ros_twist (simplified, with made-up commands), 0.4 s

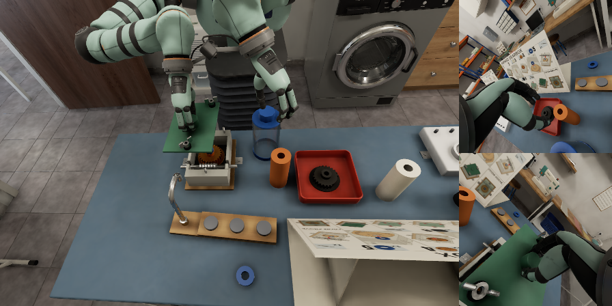R 533 -135 187, 1 0 -100, 100 -7 1, 25, tips 13 17 104, 19 55 106, 4 54 105. L 578 51 253, 0 0 -100, -73 -68 0, 37, tips 12 -15 105, 18 -64 105, 3 -64 105. Base. Camera 940 8 601, -59 -9 -80, -2 99 -10

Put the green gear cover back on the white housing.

right_twist: {linear: {x: -0.001, y: 0.046, z: -0.102}, angular: {x: 0.00, y: 0.00, z: 0.00}}
right_gripper: {position: 0.010}
right_thumb: {thumb_x: 0.000, thumb_y: 0.000, thumb_z: 0.000}
right_index: {index_x: 0.000, index_y: 0.000, index_z: 0.000}
right_middle: {middle_x: 0.000, middle_y: 0.000, middle_z: 0.000}
left_twist: {linear: {x: 0.000, y: 0.001, z: 0.000}, angular: {x: 0.00, y: 0.00, z: 0.00}}
left_gripper: {position: 0.037}
left_thumb: {thumb_x: 0.000, thumb_y: 0.000, thumb_z: 0.000}
left_index: {index_x: 0.000, index_y: 0.000, index_z: 0.000}
left_middle: {middle_x: 0.000, middle_y: 0.000, middle_z: 0.000}
cmd_vel: {linear: {x: 0.000, y: 0.000}, angular: {z: 0.000}}
